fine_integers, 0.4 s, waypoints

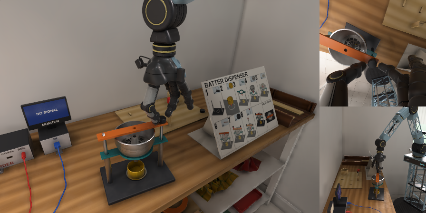R 637 -64 227, -1 0 -100, -35 -94 1, 32, tips 0 -30 176, 30 103 173, 0 26 178, -30 103 173. Camera 465 406 520, 32 -82 -47, -93 -37 2
63660,-6399,22680,30861,-5602,-91,3244,0,-3013,17567,3034,10309,17295,0,2560,17789,-3034,10288,17300

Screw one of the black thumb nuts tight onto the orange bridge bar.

63801,-6427,22760,30714,6554,-70,3507,0,-3040,17585,3034,12279,15857,0,2720,17786,-3034,12373,15794
